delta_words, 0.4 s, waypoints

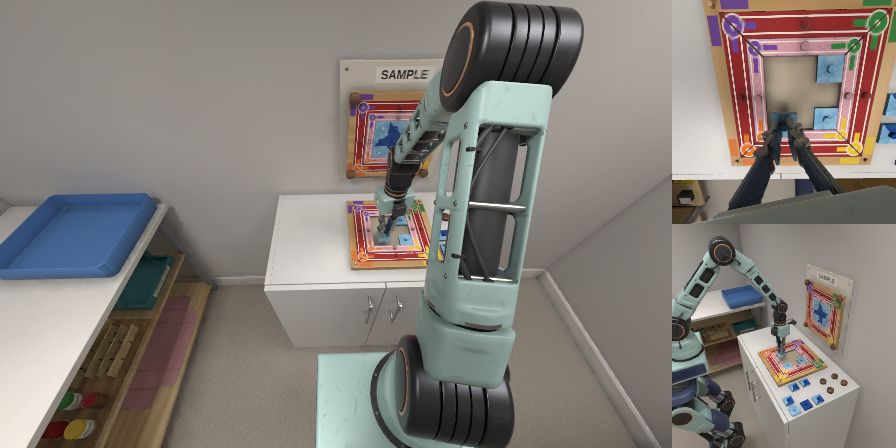R 163 641 494, -1 100 -1, 96 1 27, 11. Base. Camera 1509, 0 77 63, 100 0 0

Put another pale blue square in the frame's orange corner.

R left 8 down 4 away 3 tipaway 0 close 11
